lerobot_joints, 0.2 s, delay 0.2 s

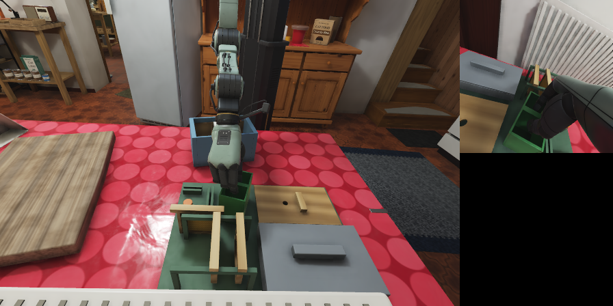R joints -61 16 72 -1 -50 21, 354 564 119, -15 15 -98, 71 70 0, 12, tips 19 34 149, 20 78 150, 8 52 89, -14 48 80. Torso joints 804. Base. Camera 600 904 539, -43 -67 -60, -86 50 5
{"j1.pos": -61.4, "j2.pos": 16.2, "j3.pos": 72.5, "j4.pos": -1.0, "j5.pos": -50.2, "j6.pos": 21.1, "grip.pos": 10, "thumb_x.pos": 19.5, "thumb_y.pos": 34.1, "thumb_z.pos": 149.0, "index_x.pos": 20.5, "index_y.pos": 78.2, "index_z.pos": 150.1, "middle_x.pos": 8.2, "middle_y.pos": 52.1, "middle_z.pos": 89.5, "ring_x.pos": -13.7, "ring_y.pos": 48.1, "ring_z.pos": 79.8, "t1.pos": 804.0, "forward.pos": 0.0, "left.pos": 0.0, "turn_left.pos": 0.0}

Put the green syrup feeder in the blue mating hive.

{"j1.pos": -61.5, "j2.pos": 16.2, "j3.pos": 72.5, "j4.pos": -1.1, "j5.pos": -50.0, "j6.pos": 21.2, "grip.pos": 4, "thumb_x.pos": 19.5, "thumb_y.pos": 40.1, "thumb_z.pos": 149.0, "index_x.pos": 21.5, "index_y.pos": 73.2, "index_z.pos": 150.1, "middle_x.pos": 7.4, "middle_y.pos": 52.4, "middle_z.pos": 89.1, "ring_x.pos": -13.9, "ring_y.pos": 48.0, "ring_z.pos": 79.2, "t1.pos": 804.1, "forward.pos": 0.0, "left.pos": 0.0, "turn_left.pos": 0.0}
